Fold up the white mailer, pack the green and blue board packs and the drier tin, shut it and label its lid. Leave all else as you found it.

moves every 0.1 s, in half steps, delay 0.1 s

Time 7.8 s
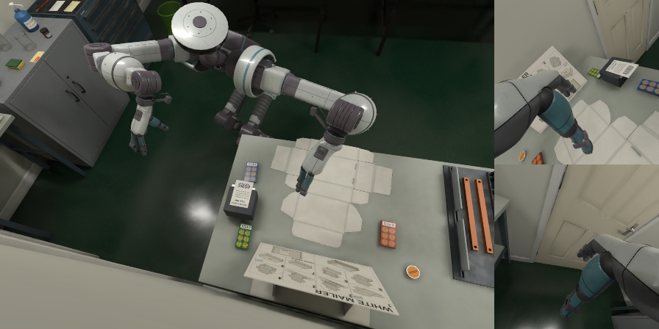C561 R373721408500600500440500420119t521486652i530630654m506630655e306691507 L531716354500600500560500580119t521514652i530370654m506370654e592739441

hold
R500498500 L500498500
R502490501e500508493 L500490500e498496496
R502480501e499512487 L502482501e497492493
R502472501e501506488 L501474503e498482496
R502466501e503494492 L499466502e499472497
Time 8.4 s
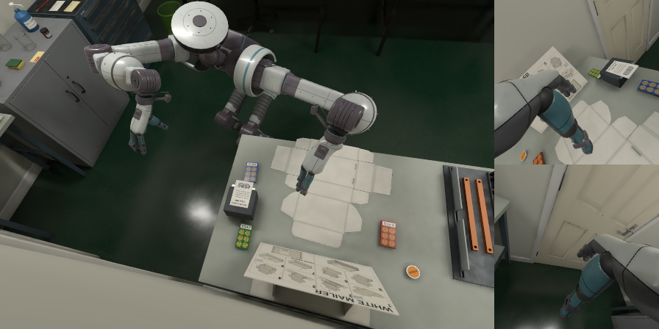C561 R373718408500600500440500420119t521486652i530630654m506630655e306692506 L531713354500600500560500580119t521514652i530370654m506370654e592737440

R501460503e506488494 L499460502e500464500
R500452500499500502500e508482496 L500452500e498458496
R500448500e509480494 L500448500e496458495
R500452500e508478496 L502450501499500502500e498458496
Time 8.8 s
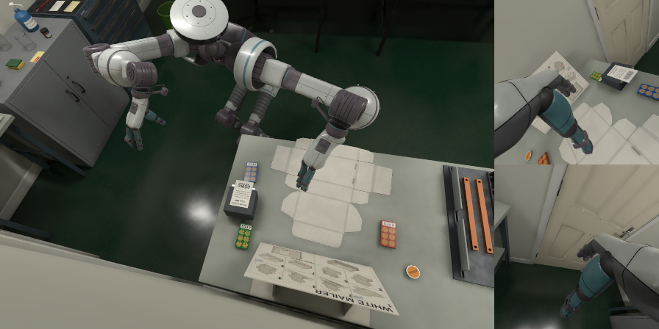C561 R373708408499600499440499420119t521486652i530630654m506630655e308688504 L531703354500600500560500580119t521514652i530370654m506370654e591729439

R500452500e508472498 L500452500e500456500
R500454500e507470500 L500454500e502454501
R500458500e507470500 L500458500e502456501
R500460500e507472500 L500460500e500458500
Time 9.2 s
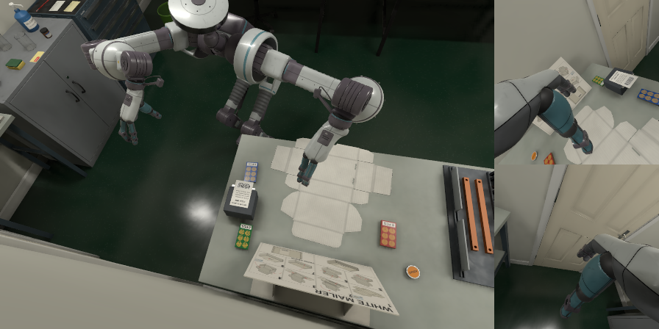C561 R373698408499600499440499420119t521486652i530630654m506630655e309682504 L531693354499600499560501580119t521514652i530370654m506370654e591719439

R500460500e507472500 L498458499e500458500
R501456498e507468500 L498456499e500454500
R500454500e507468500 L500456500e500454500
R500452500e507468500 L500454500e500454500
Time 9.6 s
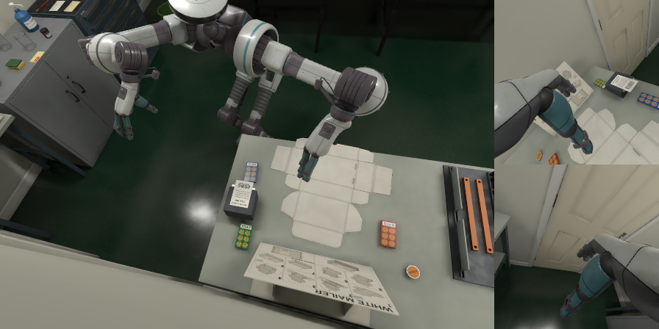C561 R374688408499600499440499420119t521486652i530630654m506630655e311675504 L531683354499600499560501580119t521514652i530370654m506370654e591710439

R498458499e507468500 L500458500e500456500
R498458499e506468499 L500456500e498456499
R500456500e506468499 L500456500e499456497
R500458500e506470499 L500458500e498460499
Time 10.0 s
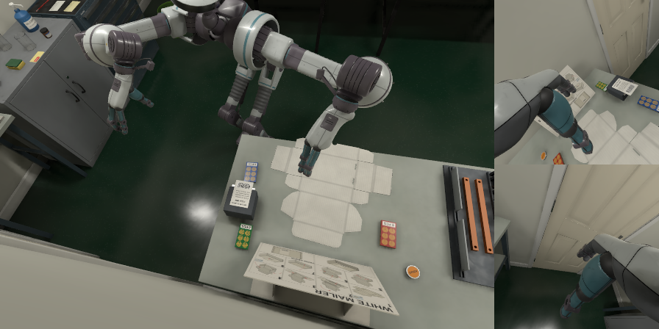C561 R373679408499600499440499420119t521486652i530630654m506630655e312669504 L531674354499600499560501580119t521514652i530370654m506370654e591701439

R500460500e506470499 L500460500e500460500
R500456500e506468499 L498454499e500454500
R500452500e507466497 L498454499e500452500
R500452500e508466498 L500452500e498452499
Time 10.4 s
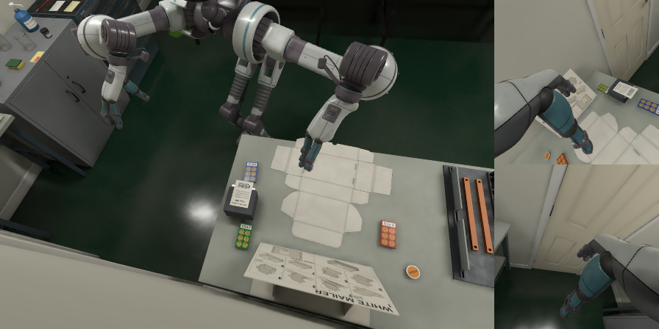C561 R373670408499600499440499420119t521486652i530630654m506630655e314662504 L531665354499600499560501580119t521514652i530370654m506370654e591691439

R501452498e507464500 L500452500e500454500
R501456498e507466500 L500456500e500456500
R500456500e507468500 L500456500e500456500
R500454500e507466500 L500454500e500454500
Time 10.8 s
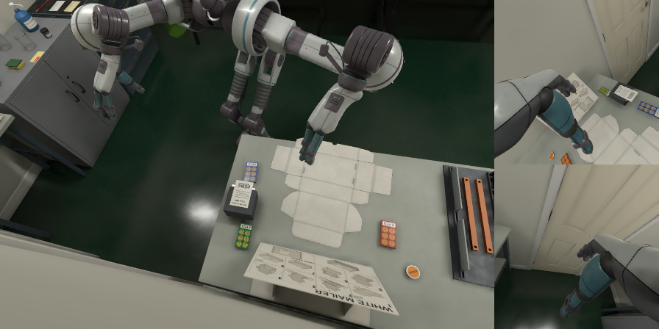C561 R373660408499600499440499420119t521486652i530630654m506630655e315655503 L531655354499600499560501580119t521514652i530370654m506370654e591682438

R500454500e507466500 L500456500e500452500
R499458502e507470500 L500458500e502456504
R500458500e509470501 L500456500e502454501
R500456500e509468501 L500456500e501452503
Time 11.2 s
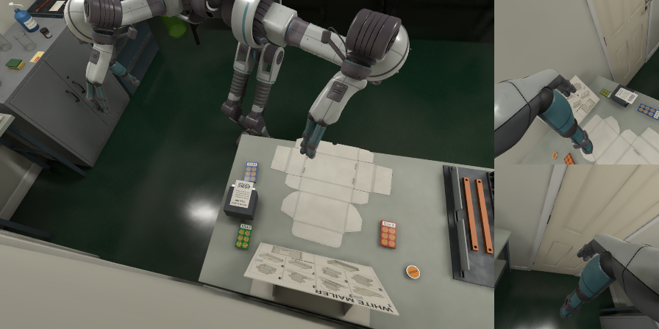C561 R373651408499600499440499420119t521486652i530630654m506630655e317648504 L531646354499600499560501580119t521514652i530370654m506370654e591672439

R500462500e511472502 L500462500e502456504
R500472500e509478504 L500470500e503460507
R499480497e509488501 L498478499500500500500e502470504
Re507504497 L498490499
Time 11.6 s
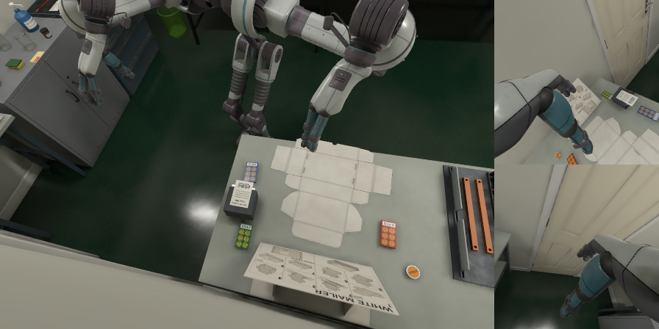C561 R373643408499600499440499420119t521486652i530630654m506630655e319643504 L531638354499600499560501580119t521514652i530370654m506370654e592663440

R498504496 L498500496501500498500
R499498497500500500500e503510495
hold
hold
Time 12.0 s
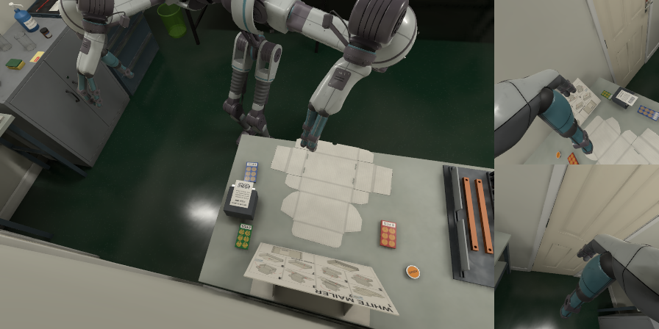C561 R373644408500600500440500420119t521486652i530630654m506630655e320646503 L530638353500600500560500580119t521514652i530370654m506370654e592662440

hold
hold
Li499500500m500504500
Li497500500m500529496
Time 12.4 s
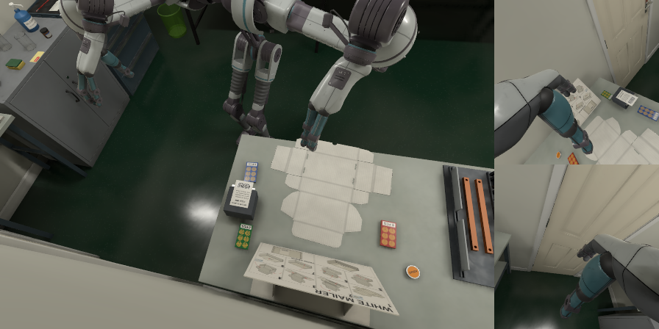C561 R373643408500600500440499420119t521486652i530630654m506630655e320645503 L531638354500600500560500580119t521514652i530370654m506370654e592662440

Li494500499m501562475
Li493500499m502564452
Lm502542448
Lm502516467
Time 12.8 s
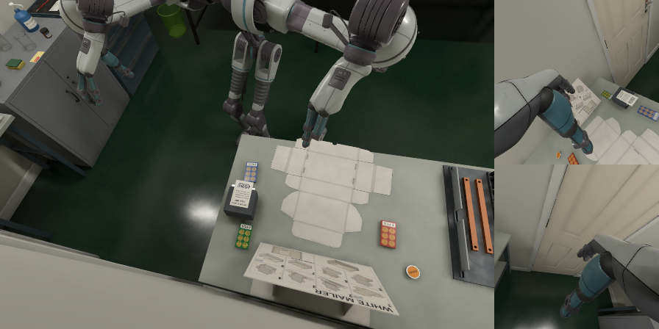C561 R373643408500600500440499420119t521486652i530630654m506630655e320645503 L531638354500600500560500580088t521514652i522371653m507441610e592662440

Lm501504488
Lm501502493
Lm500501495
hold
